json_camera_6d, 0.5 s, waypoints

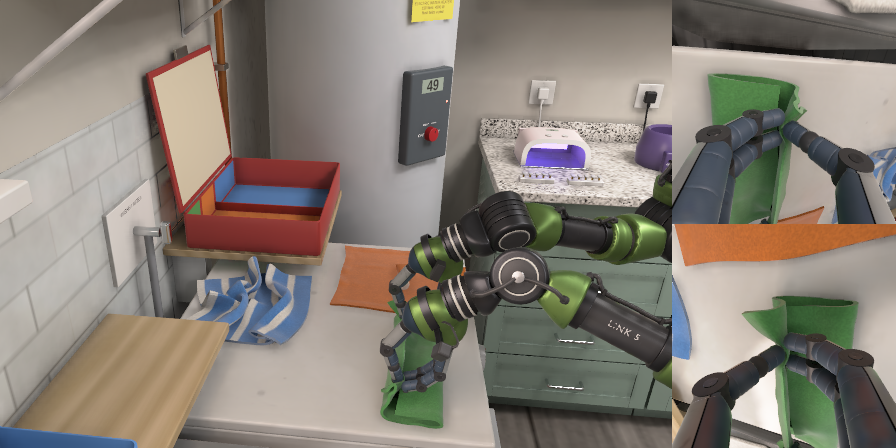R 127 156 1024, -35 83 44, 93 37 4, 0, tips 0 -8 142, 12 9 144, -12 9 145. L 100 226 870, -35 83 43, -93 -37 -3, 0, tips 0 8 143, 12 -8 145, -12 -8 145. Base. Camera 628, 1 -91 -42
{"right": {"position": [0.127, 0.156, 1.024], "rotation": [0.126, -0.421, 0.898, 0.929, 0.368, 0.042], "gripper": 0.000, "thumb": [0.000, -0.008, 0.142], "index": [0.012, 0.009, 0.144], "middle": [-0.012, 0.009, 0.145]}, "left": {"position": [0.100, 0.226, 0.870], "rotation": [-0.132, 0.415, -0.900, -0.928, -0.370, -0.035], "gripper": 0.000, "thumb": [0.000, 0.008, 0.143], "index": [0.012, -0.008, 0.145], "middle": [-0.012, -0.008, 0.145]}, "base": [0.000, 0.000, 0.000]}

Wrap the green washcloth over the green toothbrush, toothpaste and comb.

{"right": {"position": [0.140, 0.155, 1.022], "rotation": [0.127, -0.418, 0.900, 0.922, 0.385, 0.049], "gripper": 0.000, "thumb": [0.000, 0.001, 0.138], "index": [0.012, 0.002, 0.142], "middle": [-0.012, 0.002, 0.142]}, "left": {"position": [0.113, 0.226, 0.867], "rotation": [-0.132, 0.412, -0.902, -0.920, -0.389, -0.043], "gripper": 0.000, "thumb": [0.000, -0.003, 0.138], "index": [0.012, 0.000, 0.142], "middle": [-0.012, 0.000, 0.142]}, "base": [0.000, 0.000, 0.000]}
